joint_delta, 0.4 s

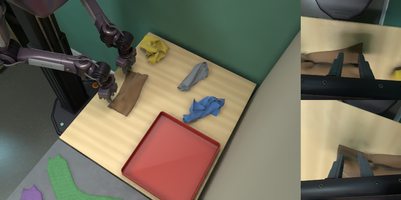R joints -15 6 -31 94 12 -73 -3, 328 -69 850, 7 3 -100, -38 93 0, 30. L joints -22 -2 -23 96 36 -73 -13, 303 106 851, 1 -2 -100, -2 100 -2, 30. Torso joints 946. Base. Camera 799 -510 1957, -24 42 -88, 85 53 2

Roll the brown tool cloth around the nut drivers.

R504484484483589506581497 L508467506476578518581497 B500500500
